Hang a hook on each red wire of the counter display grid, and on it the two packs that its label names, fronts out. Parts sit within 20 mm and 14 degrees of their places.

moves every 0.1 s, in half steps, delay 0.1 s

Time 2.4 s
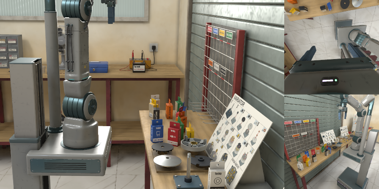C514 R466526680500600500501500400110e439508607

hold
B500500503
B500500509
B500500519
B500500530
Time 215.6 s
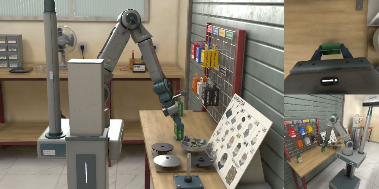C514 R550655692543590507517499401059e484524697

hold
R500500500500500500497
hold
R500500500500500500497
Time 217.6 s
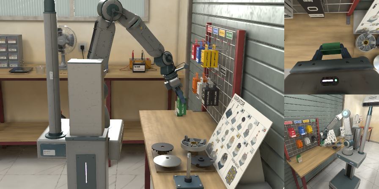C514 R553615692543590506516499401053e462510663

R532394500502504501500
R539396499500504500500
R539396499500504500500
R539398499500504500500
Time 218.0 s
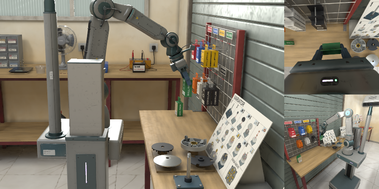C514 R560593692543590505513500401053e457509664

R539398499500506500500
R539396497
R537402496500504500500
R534414499500504500500
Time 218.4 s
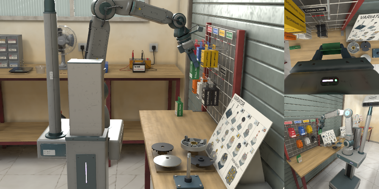C514 R568571691542591504509500400053e459509663

R532436500500504500500
R532464500
R525486500
R515496501
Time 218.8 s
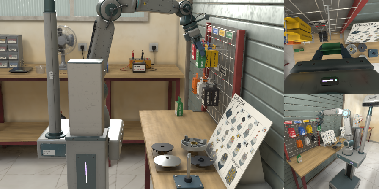C514 R574562691542591503508500400053e466510662

hold
R500498500
hold
hold
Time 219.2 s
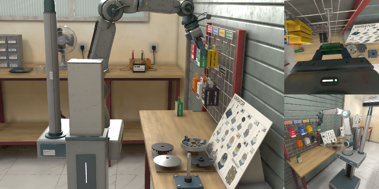C514 R575562691542591503508500400053e466510662

hold
R508508501499500497500
R518514502
R525514502
R527510501
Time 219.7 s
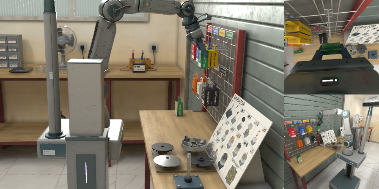C514 R577564692543590502508499400053e469511662

R527510501
R531510502
R537508502
R544504503
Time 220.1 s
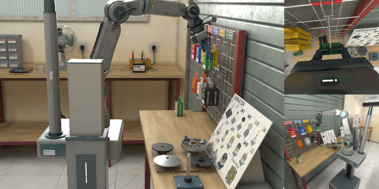C514 R584566692543590502508499400053e476513662

R549500505
R549500505e553520495
R542502502
R530504500
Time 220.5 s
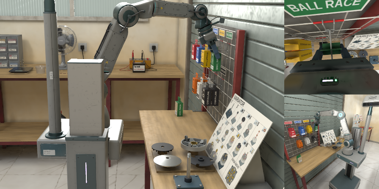C514 R594566693543590502508499400053e487517661

R514502503
hold
R500500500
hold
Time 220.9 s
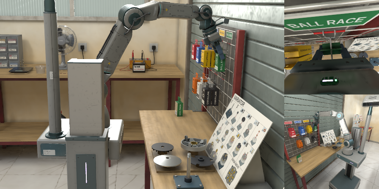C514 R597567693543590502508499400053e489518662

hold
hold
R500500500500500500533
hold
hold
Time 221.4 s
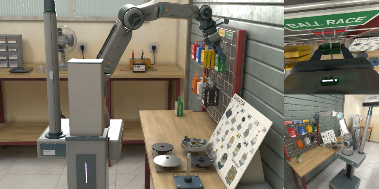C514 R597567693543590502508499400087e489518662

hold
hold
hold
R485496499
R469494498
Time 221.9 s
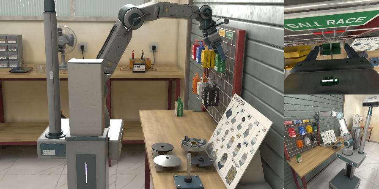C514 R597567693543590502508499400086e488518662

R446492496
R434494496499500497500
R437498503496496492500
R449504514491488484500
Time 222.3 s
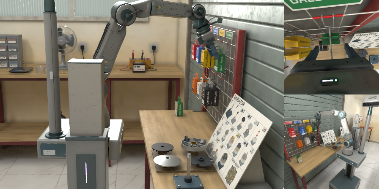C514 R585566692545589502508498400086e474512662

R456518533486474480500
R456530554483460481500
R453542573487450493500
R454552582493442508500
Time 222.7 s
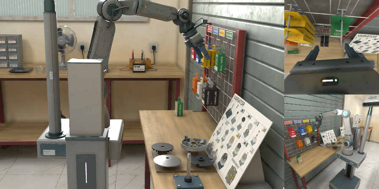C514 R575570701555583505529486405086e463510664

R460556584498440516500
R464558585501440515500
R468556586504440508500
R470558587504440499500e542510489
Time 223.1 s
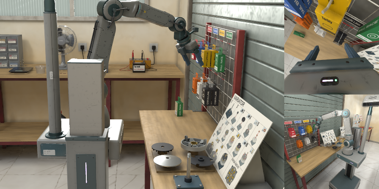C514 R567582719541588525567490427086e468511664

R474558586506440489500
R477556585508440484500
R477554585507442479500
R480554582506442477500
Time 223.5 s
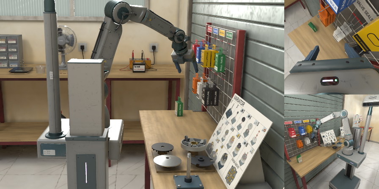C514 R561594737532584544591485461086e478514662

R481554578503444473500
R484554577499444472500
R484552577495444473500
R485552573488446473500
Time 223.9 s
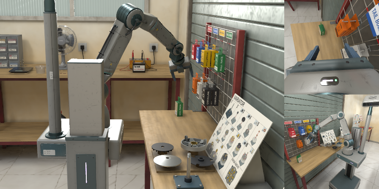C514 R558606754526578557595468501086e494521661

R487552567483448475500
R486550565476448477500
R490548558473448480500
R491546556470450483500
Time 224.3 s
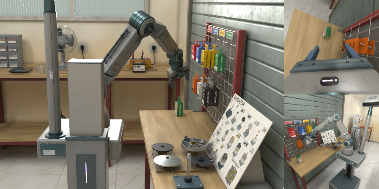C514 R555617768518582554579455541086e504528672

R493542550467452486500
R494538547463452489482
R497534544463452491500
R501528540464450494500
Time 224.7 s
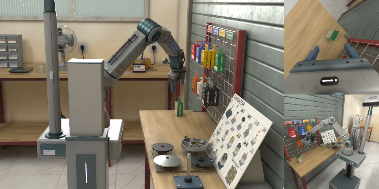C514 R554626779509592537554464576086e511539687

R503522539465450496500
R506518536467448497500
R509514535471446498500
R514510532475446498500
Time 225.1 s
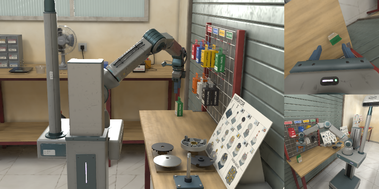C514 R555630787501599515519485597068e515554704

R515514529480452497500
R513522524486462497500
R509528516492474497500
R506530506496486499500
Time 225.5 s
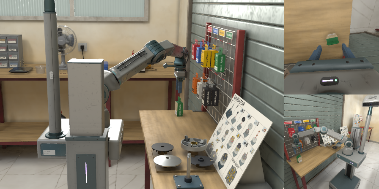C514 R557634793500600502487498599068e515566716

R503520503498494499500
hold
R500500500
hold
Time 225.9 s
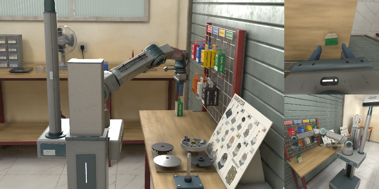C514 R558637793500600500482500598068e515568717

hold
hold
R502516501
R504532499498498499500
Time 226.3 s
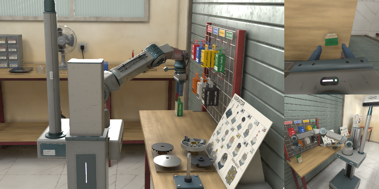C514 R558638793500600500483500598068e515569717

R506548500
R504552501
R502556501
R500552500500500500497e511526500
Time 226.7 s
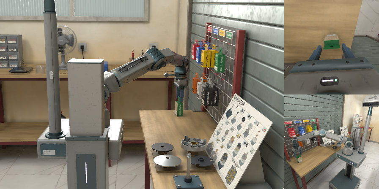C514 R559649793501600499482501598068e517574718

R500542500
R501530498500500500497
R501514498
R500504500500500500497
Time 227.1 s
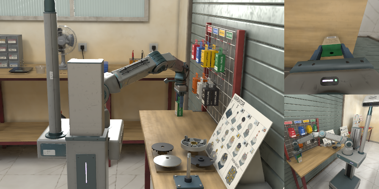C514 R559656793500600499482501598062e518577718

R500500500
R500500500500500500497
R500500500
R500500500500500500497
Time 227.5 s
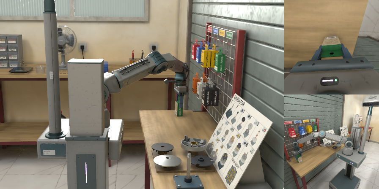C514 R559656793500600499482501598056e518577718

hold
R500500500500500500497
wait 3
R498476499
R497450497500502500500
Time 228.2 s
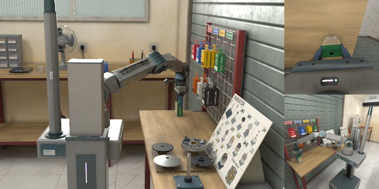C514 R559656793500600499482501598053e518577718

R491424490501510498500
R484414484499518496500
R478420473499530496500
R470434464499540496500
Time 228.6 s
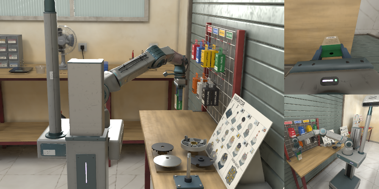C514 R557640791503600499491501600053e515563713

R470444451499552496500
R472446441499558497500
R479450433501562498500e477428443
R484450431504562499500
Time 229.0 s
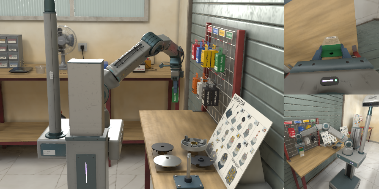C514 R551628780505600498529501596053e510546703

R490450431504562501500
R494448432504562501500
R496448433502564501500
R501446430502564501500
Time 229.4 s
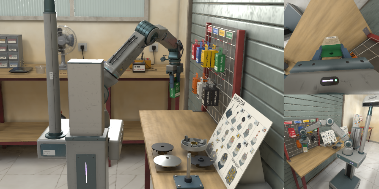C514 R549618765504600499569497572053e503533692

R503446431504562501500
R505446432504562501500
R507446431502562501500
R507446431503562499500
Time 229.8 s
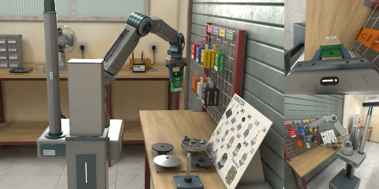C514 R550607751504600500594496534053e494524683

R510446429503562499500
R512446430503562499500
R514448431502562501500
R516448429500562500500
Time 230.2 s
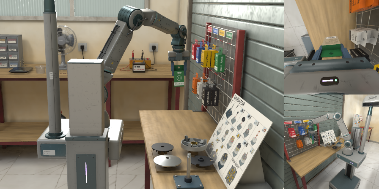C514 R552595736505600500599495488053e485518676

R521448429500562500500
R523448430500562500500
R527448429502562501500
R530448428502562501500e497496480
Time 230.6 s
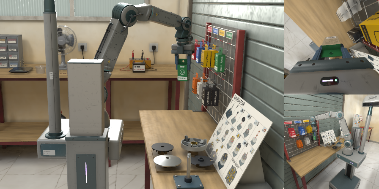C514 R556584721505600499583495445053e480515673

R530450428501562503500e505498480
R533450429501562503500
R535450430501562503500
R535454430501562503500
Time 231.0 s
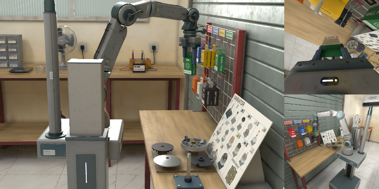C514 R563573706503600499550497414053e482515669

R533458435501558503500
R534464444502548501500
R532478463502534501500
R531492479500520500500
